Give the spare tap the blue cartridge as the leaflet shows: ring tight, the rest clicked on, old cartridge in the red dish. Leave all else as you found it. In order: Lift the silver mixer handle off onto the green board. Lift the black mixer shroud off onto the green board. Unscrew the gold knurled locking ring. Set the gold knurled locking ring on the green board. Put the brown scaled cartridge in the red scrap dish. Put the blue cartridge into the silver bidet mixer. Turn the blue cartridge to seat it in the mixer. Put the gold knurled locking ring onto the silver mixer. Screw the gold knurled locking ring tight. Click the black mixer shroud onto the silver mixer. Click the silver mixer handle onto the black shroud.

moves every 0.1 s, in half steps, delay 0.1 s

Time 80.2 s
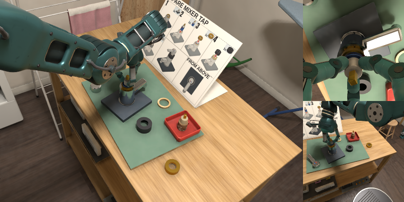C548 R494663421500600500599500484019t500483653i514508652m482510653e477596362

R501504498
R501504498
Ri486493492m515490492
Rt500510495i489494494m512492494
R501504498500502500500t500504498i496498498m504497498
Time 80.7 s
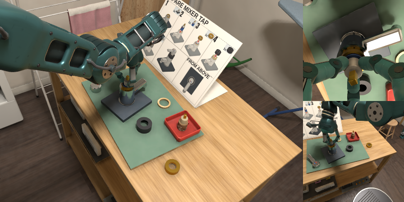C548 R494663421500600500599500484019t500483653i514508652m482510653e477596362

R501504498500504500500t500499500i501500500m499500500
R501504498498502499500t500499500i501501500m499501500
R501498498t500498500i501501500m498501500
R500474500500504500500t500498500i502501500m498501500
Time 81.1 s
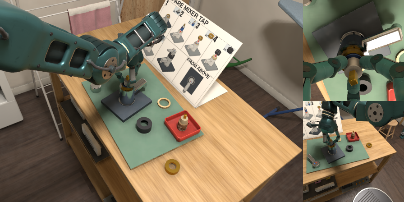C548 R494663421500600500599500483023t500481654i516509653m481511653e477596362

R504450495500512500500t500494500i504503500m495503500
R517446472500522500500t500489499i509505500m492505500
R534458446500530500500t500486499i513507500m488507500
R547488423500532500500t500484499i515509500m485508500
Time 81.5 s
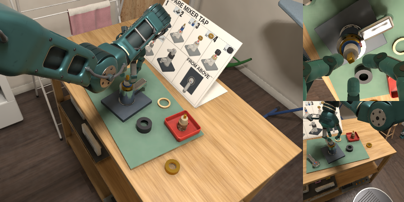C548 R497654417500600500596500472037t500473653i522513653m475514653e477599359

R555516410500530500500t500487500i513508500m488507500
R557534405500526500500m493504500
R557540407500520500500t500496500
R556542409498516499500
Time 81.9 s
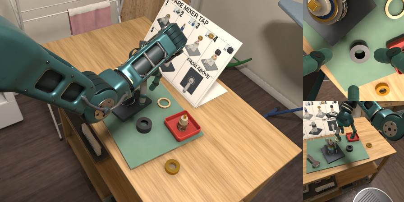C548 R508658399500600501588500453068t500458653i536521653m463522653e477607345

R555544410498514499500
R555546410498510499500
R555548410
R555550412500500500500
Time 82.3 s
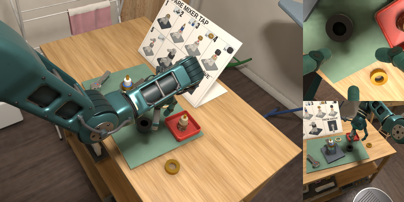C548 R520667380500600500584500446069t500457653i537521653m463522653e479611335

R554554414500498500500
R553556418498496499500
R548558421498496499500
R539558437499496497500
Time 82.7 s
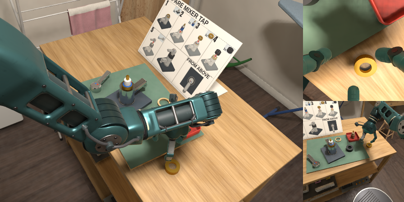C548 R531678362499600500585501447069t500457653i537521653m463522653e485609328

R526552456501496498500
R514530477
hold
R500500500498500499500
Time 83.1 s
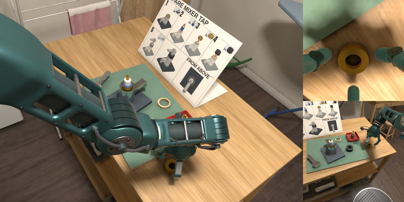C548 R536687354500600501586501449069t500457653i537521653m463522653e492606326

hold
hold
R499512502t500503500i497498500m503498500
R499524502t500505500i495497500m505497500
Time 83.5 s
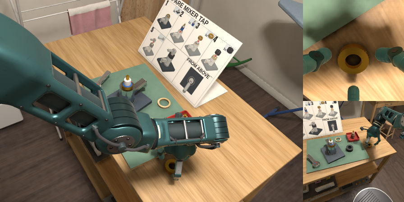C548 R536687354500600500586500449069t500457653i537521653m463522653e492606326

R500528500t500505500
R500522500t500505500i495497500m505497500
R502512501t500505500i495497500m506497500
Rt500505500i495497500
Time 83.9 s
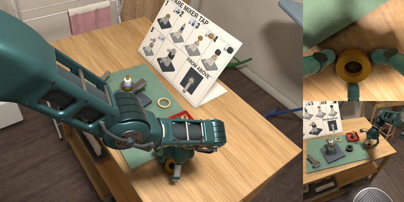C548 R536692354500600500586500449057t500463653i531518653m468518653e495603327

R500500500t500505500i495497500m505497500
Rt500505500i495497500m506497500
Rt500506500i495497500m506497500
Rt500502499i498499499m502499499
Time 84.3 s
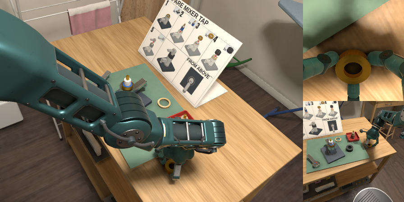C548 R536693354500600500586500449045t500468653i527515653m473515654e496602327

Rt500507497i491495496m509495496
Rt500512495i485491493m515491493
Rt500516494i481489491m520489491
hold
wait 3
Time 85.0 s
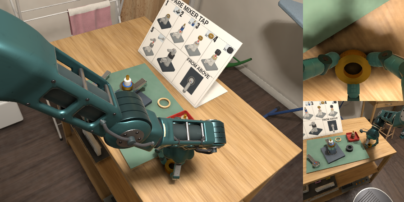C548 R536693354500600500586500449043t500469652i525515652m475515652e496602327

R497498501
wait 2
R500500500
hold
R499486504
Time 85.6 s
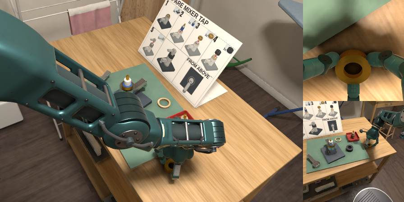C548 R535693354500600500586500449043t500469652i525515652m475515652e496603327

R495464509500502500500
R483444526500504500500
R469434547500504500500
R459432565500504500500
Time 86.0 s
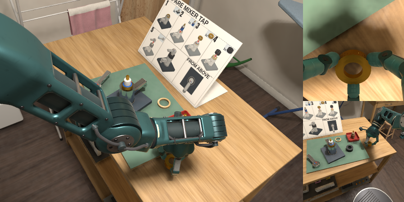C548 R534686357500600500585500448043t500469652i525515652m475515652e490607327

R454436574500506500500
R453440577500506500500
R453442577
R453444577499502502500
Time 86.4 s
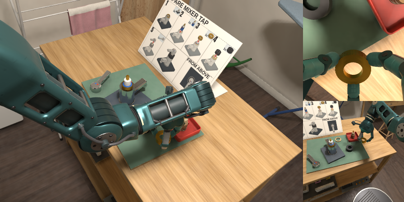C548 R524671373501600500583499444043t500469652i525515652m475515652e480611332

R452446579
R451448581502500501500
R449452582502496501500
R449454582502490501500
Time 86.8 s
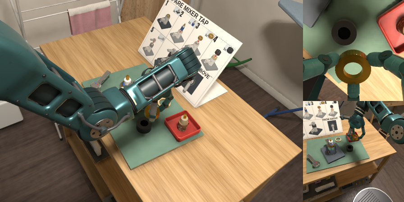C548 R515661388500600499583499444043t500469652i525515652m475515652e478610337

R448456584500484500500
R448460584500480500500
R450466585502476501500
R453478577502472501500
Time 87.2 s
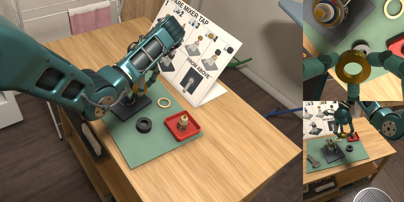C548 R504652405501600499588499453043t500469652i525515652m475515652e477606348

R459492565500468500500
R470506547499466502500
R483516528501468503500
R494516511502476501500i482488492m518489492
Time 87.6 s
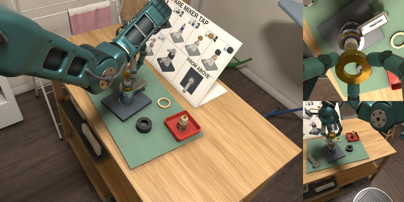C548 R495650419500600499596499473043t500469652i525515652m475515652e477598360

R499508502i483488492
Ri483488492m518489492
Ri483488492
Ri483488492
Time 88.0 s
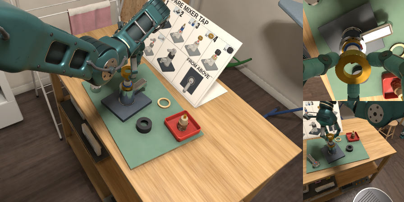C548 R495652421500600500599500484043t500469652i525515652m475515652e477596362

R500500500500492500500i483488492m518489492
R498504499500476500500i483488492
R498514499500474500500i483488492
R501530498500484500500i483488492m518489492
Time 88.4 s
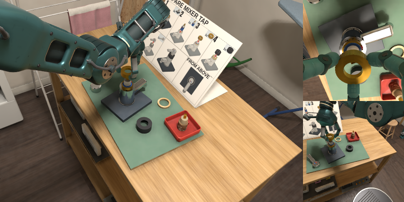C548 R495653421500600500600500491043t500469652i525515652m475515652e477595363

R500540500i483488492m518489492
R500544500i483488492m518489492
R500540500i483488492m518489492
R500532500i483488492m518489492
